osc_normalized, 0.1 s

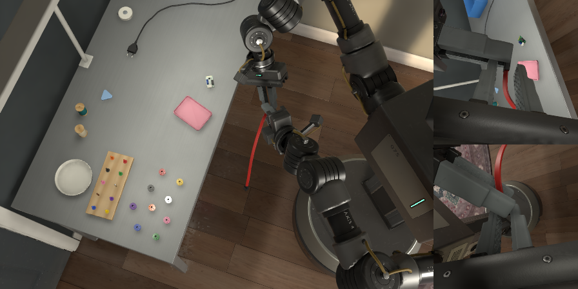R 364 -320 304, 5 57 -82, 65 -64 -40, 13. L 380 -303 304, -7 -82 -57, 5 57 -82, 22. Camera 691 89 1472, -12 -30 -95, -90 44 -2

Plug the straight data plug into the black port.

[0.000, 0.000, 0.000, 0.000, 0.000, 0.000, 1.00, 0.000, 0.000, 0.000, 0.000, 0.000, 0.000, 0.99]
